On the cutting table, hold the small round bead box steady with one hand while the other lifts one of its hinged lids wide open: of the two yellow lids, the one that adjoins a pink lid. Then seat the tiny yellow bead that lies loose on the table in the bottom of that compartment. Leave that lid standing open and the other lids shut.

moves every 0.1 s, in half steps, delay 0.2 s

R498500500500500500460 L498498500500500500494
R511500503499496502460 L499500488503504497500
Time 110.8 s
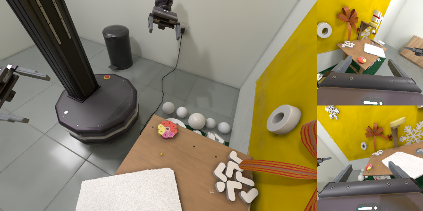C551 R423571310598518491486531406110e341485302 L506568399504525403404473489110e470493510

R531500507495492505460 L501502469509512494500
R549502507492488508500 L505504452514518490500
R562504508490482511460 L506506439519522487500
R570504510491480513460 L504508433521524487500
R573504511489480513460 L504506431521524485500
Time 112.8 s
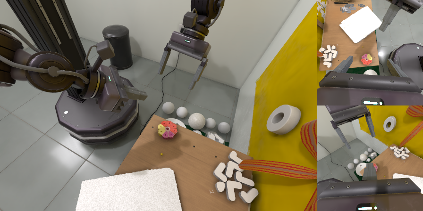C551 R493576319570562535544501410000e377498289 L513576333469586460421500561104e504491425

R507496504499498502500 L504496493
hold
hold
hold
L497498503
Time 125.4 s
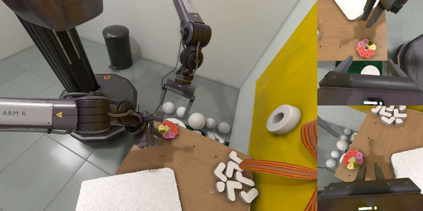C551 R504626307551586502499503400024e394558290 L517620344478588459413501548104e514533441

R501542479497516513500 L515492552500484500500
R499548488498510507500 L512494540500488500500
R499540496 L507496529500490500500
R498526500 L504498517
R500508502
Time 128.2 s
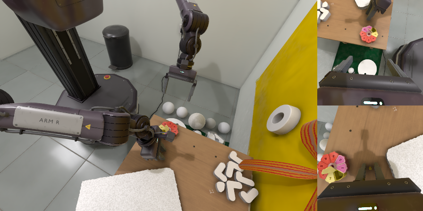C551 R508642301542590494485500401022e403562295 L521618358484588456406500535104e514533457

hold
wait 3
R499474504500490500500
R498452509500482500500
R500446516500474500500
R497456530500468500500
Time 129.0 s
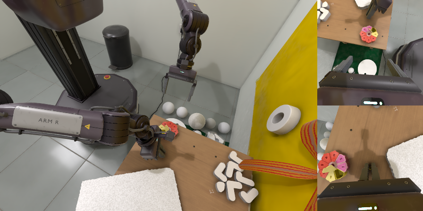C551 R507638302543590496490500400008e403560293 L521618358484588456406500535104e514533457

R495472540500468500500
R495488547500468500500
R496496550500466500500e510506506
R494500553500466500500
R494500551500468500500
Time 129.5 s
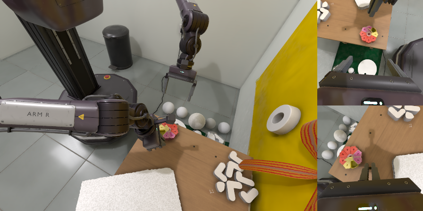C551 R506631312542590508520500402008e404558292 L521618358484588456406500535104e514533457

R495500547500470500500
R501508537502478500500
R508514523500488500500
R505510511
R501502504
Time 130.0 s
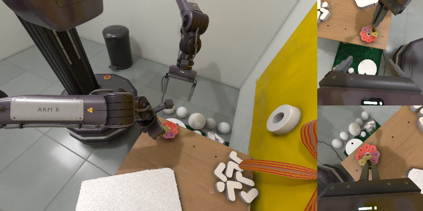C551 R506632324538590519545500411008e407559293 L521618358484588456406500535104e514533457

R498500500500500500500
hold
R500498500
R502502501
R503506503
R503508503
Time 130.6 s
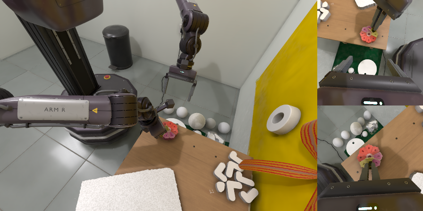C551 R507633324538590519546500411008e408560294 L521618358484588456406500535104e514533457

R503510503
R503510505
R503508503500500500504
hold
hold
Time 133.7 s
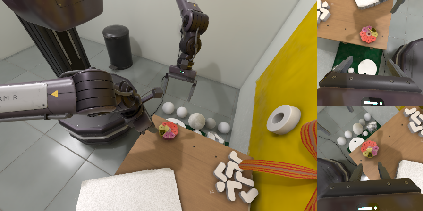C551 R496615319538591520546500411045e398552286 L521618358484588456406500535104e514533457

done
